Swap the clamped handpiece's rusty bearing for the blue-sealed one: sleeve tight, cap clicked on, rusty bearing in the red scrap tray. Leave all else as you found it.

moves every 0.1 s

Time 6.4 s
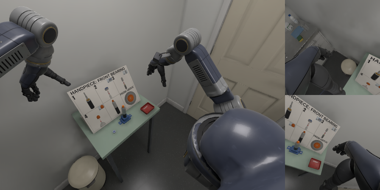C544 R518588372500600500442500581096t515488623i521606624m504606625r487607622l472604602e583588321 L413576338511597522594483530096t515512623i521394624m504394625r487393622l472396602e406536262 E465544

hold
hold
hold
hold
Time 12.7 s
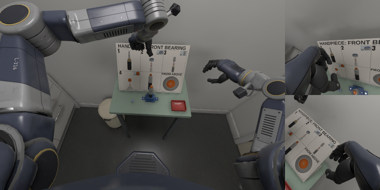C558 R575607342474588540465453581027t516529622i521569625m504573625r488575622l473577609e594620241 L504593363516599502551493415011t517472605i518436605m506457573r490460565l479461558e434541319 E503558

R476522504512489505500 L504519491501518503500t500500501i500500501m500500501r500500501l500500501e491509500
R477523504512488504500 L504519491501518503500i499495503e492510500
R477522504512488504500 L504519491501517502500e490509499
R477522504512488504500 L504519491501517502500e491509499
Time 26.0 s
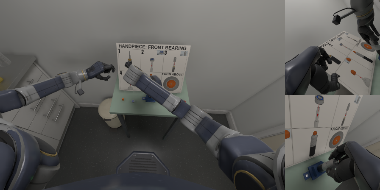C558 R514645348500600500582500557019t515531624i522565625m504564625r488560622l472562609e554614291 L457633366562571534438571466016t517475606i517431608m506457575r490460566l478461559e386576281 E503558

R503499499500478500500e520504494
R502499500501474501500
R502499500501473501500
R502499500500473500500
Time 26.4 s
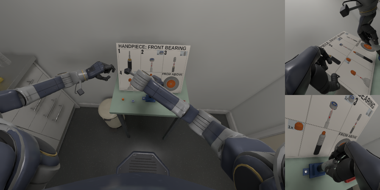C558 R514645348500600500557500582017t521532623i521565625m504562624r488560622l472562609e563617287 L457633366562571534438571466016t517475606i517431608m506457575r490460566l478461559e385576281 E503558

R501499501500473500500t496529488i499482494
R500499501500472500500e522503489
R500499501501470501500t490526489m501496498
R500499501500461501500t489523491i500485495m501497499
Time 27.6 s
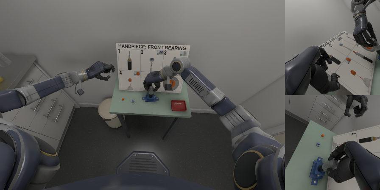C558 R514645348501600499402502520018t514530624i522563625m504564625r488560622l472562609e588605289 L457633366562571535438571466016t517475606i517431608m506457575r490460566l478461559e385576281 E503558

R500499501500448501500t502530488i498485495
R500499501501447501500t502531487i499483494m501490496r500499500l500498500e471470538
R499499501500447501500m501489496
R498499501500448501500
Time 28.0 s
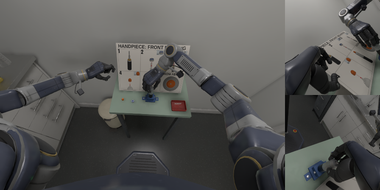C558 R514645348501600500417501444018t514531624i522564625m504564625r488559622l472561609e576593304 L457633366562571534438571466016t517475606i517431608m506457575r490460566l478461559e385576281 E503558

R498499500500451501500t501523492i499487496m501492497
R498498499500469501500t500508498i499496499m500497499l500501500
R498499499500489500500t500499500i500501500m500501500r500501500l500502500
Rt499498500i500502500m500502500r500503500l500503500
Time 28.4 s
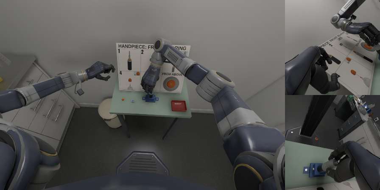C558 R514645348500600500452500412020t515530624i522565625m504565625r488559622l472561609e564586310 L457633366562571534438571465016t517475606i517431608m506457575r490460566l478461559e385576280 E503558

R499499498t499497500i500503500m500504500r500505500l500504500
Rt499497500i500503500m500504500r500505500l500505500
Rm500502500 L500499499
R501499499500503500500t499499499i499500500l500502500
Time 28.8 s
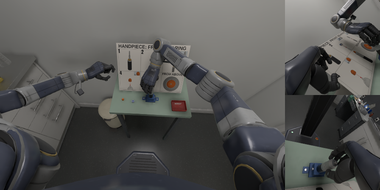C558 R514644348500600500452500412027t515526624i522569625m504569625r488564622l472566609e563586310 L457633366562571534438571466016t517475606i517431608m506457575r490460566l478461559e385576280 E503558

R501500498501522500500t500498500i499500500r500505500l500504500e523508493
R502500498501542500500r500505500l500505500
R503499498500551501500m500501500
R502498499500553501500i500501500r500502500
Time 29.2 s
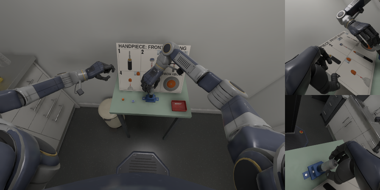C558 R514645348501600500414501449029t514525624i521568625m504569625r488569622l472571609e578594303 L457633366562571534438571466016t517475606i517431608m506457575r490460566l478461559e385576280 E503558

R500499499500553501500e534526464
R500499499501553501500
R500500498500552500500
R500500498500551500500
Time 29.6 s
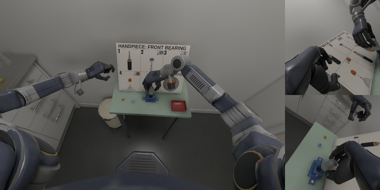C558 R514645348501600500404501527030t514524624i521569625m504569625r488570622l472572609e590605287 L457633366562571534438571466016t517475606i517431608m506457575r490460566l478461559e385576281 E503558

R500499499500550500500t501500500
R500499499500550501500
R500500499500551500500
R500500499500552499500
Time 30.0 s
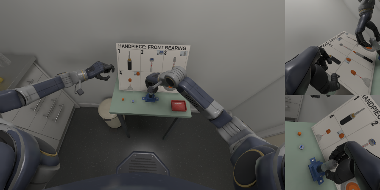C558 R513644349499600500450500587030t515524624i521569625m504569625r488570622l472572609e585615278 L457633366562571534438571466016t517475606i517431608m506457575r490460566l478461559e385576281 E503558

R501500499500553499500e469510507
R501501499500553499500
R501501499500553499500
R501501498500553499500e459492526
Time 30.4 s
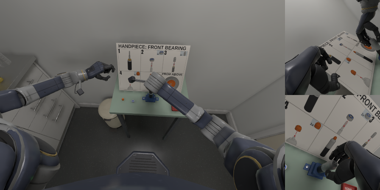C558 R514644349499600500528500596030t515524624i521569625m504569625r488570622l472572609e571618283 L457633366562571534438571465016t517475606i517431608m506457575r490460566l478461559e385576281 E503558

R501500498499553499500
R500500498499552499500t500501500i500498500m500498500r500497500l500497500
R500500497499534499500t500504500i500495500m500496500r500495500l500495500
R500499498499512499500m500496500r500495500l501495500
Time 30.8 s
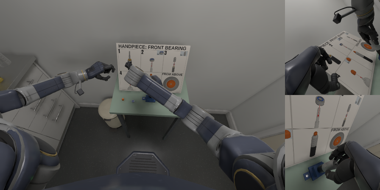C558 R514645348499600501583500556027t515525624i521567625m504568625r488567622l472569609e555613291 L457633366562571534438571465016t517475606i517431608m506457575r490460566l478461559e386576281 E503558

Rt500504500i500495500m500496500r500496500l501496500
R502500498t500503500m500496500
Rt500501500i500499500m500501500r500496500l500496500
R501500498500498500500t500507499i499497499m500500499
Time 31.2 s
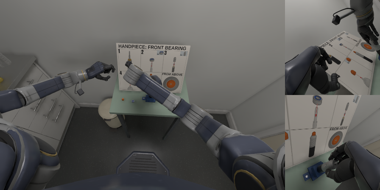C558 R514644349500600500584500554022t515527624i522564626m504564625r488563622l473565609e554613291 L457633366562571534438571466016t517475606i517431608m506457575r490460566l478461559e385576281 E503558

R501500499500481500500t501513497i499494498m500499499e517504496
R501500499500460500500t501515496i499492498m500497499
R502500498500450500500t501515495i500491497
R503499499500448500500t500514495m500497499e541508477
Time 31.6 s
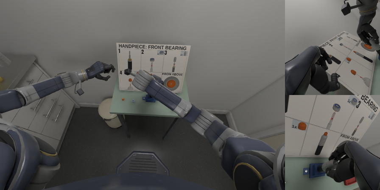C558 R514644348500600500547500588020t517530624i521564625m504564625r488561622l473562609e566617286 L457632366562571534438571466016t517475606i517431608m506457575r490460566l478461559e386576281 E503558

R502499499500447500500t499515495i500489497m500495499r500498500l500498500
R502500500500447500500e537500481
R502499500501448501500
R502499500501448501500e533485498
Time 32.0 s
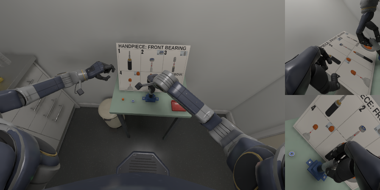C558 R514644348501600500469501595019t517530624i522564625m504563625r488559622l473561609e582617278 L457633366562571534438571466016t517475606i517431608m506457575r490460566l478461559e385576281 E503558

R502499500500448500500
R502500500500449500500
R502500500500450501500
R502499501500450501500
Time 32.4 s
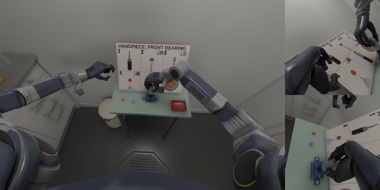C558 R514645348501600500411501546019t516530624i522563625m504563625r488559622l473560609e591607284 L457633366562571534438571466016t517475606i517431608m506457575r490460566l478461559e385576281 E503558

R501499501500449501500
R501499501500448500500
R500499501500447500500
R500499501499447500500
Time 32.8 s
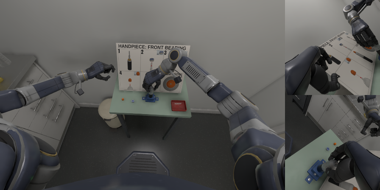C558 R514645348501600501405501469019t516530624i522564625m504563625r488559622l473560609e583596299 L457633366562571534438571466016t517475606i517431608m506457575r490460566l478461559e385576281 E503558

R500499500499447500500
R499499500500448500500t498514496i499490497e450469530
R499498500500461501500t499507499i499495499m500498500
R499498499500482500500t500499500i500501500m500501500
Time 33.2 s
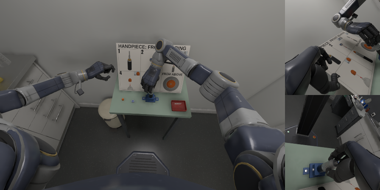C558 R514644348500600500449500414019t516530624i522564626m504564625r488559622l473560609e566585310 L457633366562571534438571465016t517475606i517431608m506457575r490460566l478461559e385576281 E503558

R499499499t500498500i500502500m500502500r500502500l500502500
Rt500497500i500503500m500503500r500504500l500504500
Rt499497500i500503500m500504500r500505500l500505500
hold
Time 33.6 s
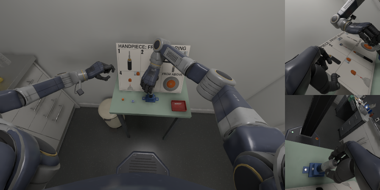C558 R514644348500600500452500412025t517527624i522567626m503566625r488562622l472564609e564585311 L457633366562571534438571465016t517475606i517431608m506457575r490460566l478461559e385576280 E503558

Ri500502500r500504500l500504500
R501499498500514500500m500501500r500507500l500507500
R502499498500536500500t499499500r500506500
R503500499500549501500e546524475
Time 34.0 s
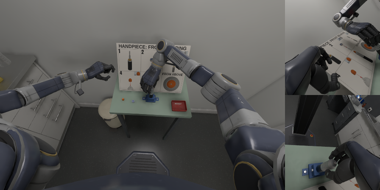C558 R514644348501600500431501427029t516525624i522569626m503569625r488569622l472571609e572589307 L457633366562571534438571465016t517475606i517431608m506457575r490460566l478461559e386576280 E503558

R502499499501552501500
R501499498500553500500m501501500
R500499498500553501500e530525465
R500500498500551501500
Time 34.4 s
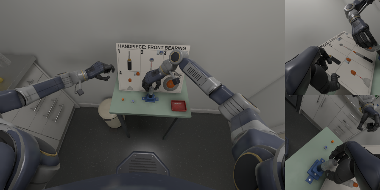C558 R514644348501600500400501499030t515524624i522569626m504569625r488570622l472572609e588600293 L457633366562571534438571466016t517475606i517431608m506457575r490460566l478461559e385576281 E503558

R500500498500549500500
R500499498500548500500
R500499499501548501500
R500500499501549500500
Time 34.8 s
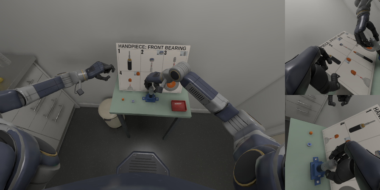C558 R514644348500600500426500568030t515524624i522569626m504570625r488570622l472572609e591609281 L457633366562571534438571466016t517475606i517431608m506457575r490460566l478461559e385576281 E503558

R500500499500551500500
R500500499500552500500e470515502
R500500499500553499500
R501500499500553499500
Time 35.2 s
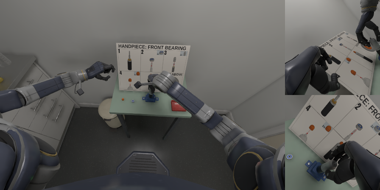C558 R514644349499600500496500600030t515524624i522569626m504570625r488570622l472572609e579616281 L457633366562571534438571466016t517475606i517431608m506457575r490460566l478461559e385576281 E503558

R501501499499553499500e460496524
R501501498499553499500
R501500498499553499500
R500500498499546499500t500504500i499493499m500495500r500495500l500495500
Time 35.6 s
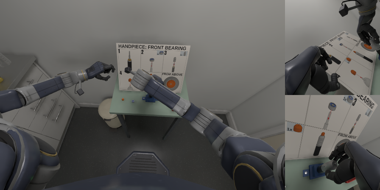C558 R514644349499600501570500572030t515524624i522569626m504570625r488570622l472572609e560614290 L457633366562571534438571465016t517475606i517431608m506457575r490460566l478461559e385576281 E503558

R500500497499526499500
Rt500504500r500495500l500495500
Rt500504500i500501500m500496500r500496500l500496500
R501500498500499500500i500498500m500499500r500495500l500495500
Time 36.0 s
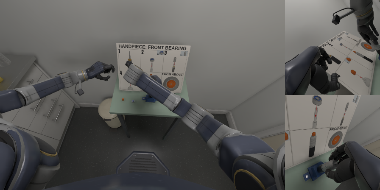C558 R514644348500600500584500554022t515527624i521565625m504565625r488564622l472566609e555613292 L457633366562571534438571465016t517475606i517431608m506457575r490460566l478461559e386576281 E503558

Rt500510497i500495498m500498499
R501500499500492499500t500513496i500492498e508499501
R501500499500472499500t500510497
R502499499500455500500t500510497i499492498m500496499r500498500l500498500
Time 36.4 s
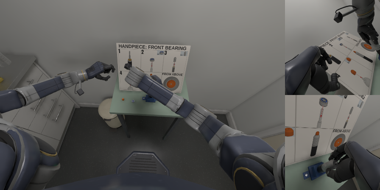C558 R514644348501600500572499569020t515529624i521564625m504565625r488560622l472562609e560614291 L457633366562571534438571465016t517475606i517431608m506457575r490460566l478461559e386576281 E503558

R502499499500449501500t501512497i499492498e543509479
R502500499500448500500t501514496i499491498m500496499
R502500499500448500500t501516496m500496499e539502480
R501499499500448500500t500516495i500490497
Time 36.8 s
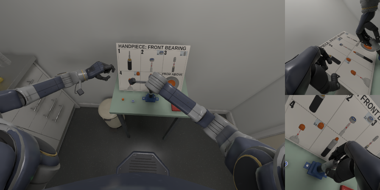C558 R514644348500600500501500600020t516529624i521564625m504564625r488559622l472561609e577616282 L457633366562571534438571466016t517475606i517431608m506457575r490460566l478461559e385576281 E503558

R501499499500447500500
R502500500500448501500e532481502
R502500500499450501500
R502500500499452500500
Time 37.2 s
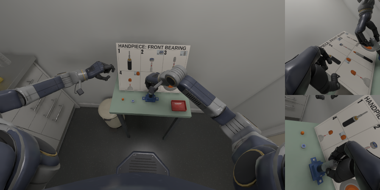C558 R513644348501600500429501571019t516530624i522564625m504564625r488559622l472561609e591609282 L457632366562571534438571466016t517475606i517431608m506457575r490460566l478461559e385576281 E503558

R501500500500453500500
R501499500500452501500
R501499501499450501500
R501499501499449501500
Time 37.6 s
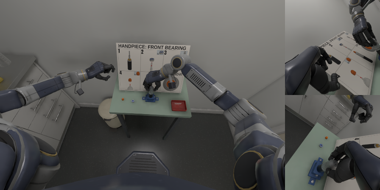C558 R514644348501600500400501504019t516530624i522564625m504564625r488559622l472561609e590600292 L457632366562571534438571466016t517475606i517431608m506457575r490460566l478461559e385576281 E503558

R500499500499448500500
R500499500500447500500
R500499500500447500500e453470534
R499499499499449500500t499512497i499491498
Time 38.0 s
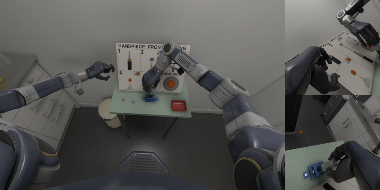C558 R514644348500600501427501431019t516530624i522564625m504564625r488559622l472561609e574589307 L457633366562571534438571465016t517475606i517431608m506457575r490460566l478461559e385576281 E503558

R499498499499465500500t500505499i499496499m500498499
R499498499500486500500t500499500i500501500m500501500
Rt500498500i500502500m500502500r500502500l500502500
Rt499497500i500503500m500504500r500504500l500504500
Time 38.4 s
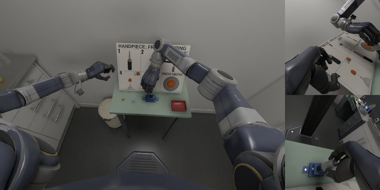C558 R514644348500600500452500412022t517528624i522566626m504565625r488559622l472561609e565584311 L457633366562571534438571466016t517475606i517431608m506457575r490460566l478461559e385576281 E503558

Rt499497500i500503500m500504500r500505500l500505500
hold
Rm500502500r500508500l500507500
Rt499499500l500507500
